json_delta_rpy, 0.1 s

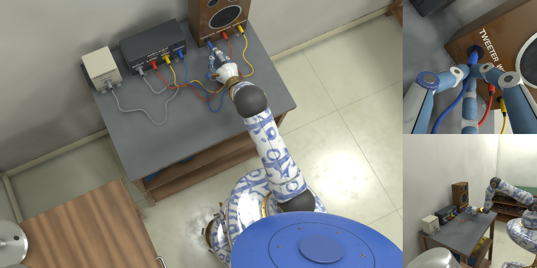R 705 -1 49, 98 7 -21, 16 -86 49, 0, tips 0 -9 147, 8 3 147, -6 3 148. Base. Camera -1 332 1570, 27 -11 -96, -36 -93 0

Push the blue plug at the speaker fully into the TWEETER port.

{"arm": {"position": {"x": 3.7, "y": 0.3, "z": 0.1}, "grip": 0.07, "thumb": {"thumb_x": 0.0, "thumb_y": -1.4, "thumb_z": 1.1}, "index": {"index_x": 2.1, "index_y": 1.3, "index_z": 1.6}, "middle": {"middle_x": -2.2, "middle_y": 0.9, "middle_z": 1.5}}, "base": {"forward": -0.4, "left": 0.0, "turn_left": 0.0}}
